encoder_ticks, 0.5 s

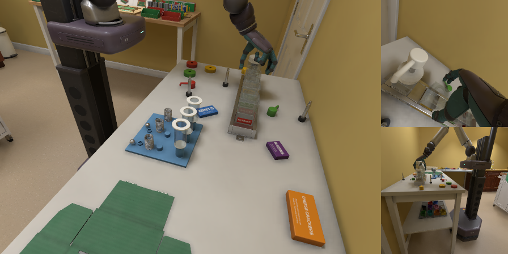R joints 5 40 15 100 -72 11 71, 622 67 995, -1 1 -100, 100 1 -1, 81, tips 15 -2 124, 24 94 125, 6 94 125, -10 41 60, -22 40 55. Torso joints 781. Base. Camera 582 -708 1289, -18 76 -63, 96 28 7
2109,2507,2221,3183,1228,2178,2852,81,15,-2,124,24,94,125,6,94,125,-10,41,60,-22,40,55,781,0,0,2048

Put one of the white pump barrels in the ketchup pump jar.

2117,2504,2231,3185,1237,2183,2840,68,15,9,124,24,87,125,6,86,125,-10,40,67,-21,39,60,781,0,0,2048
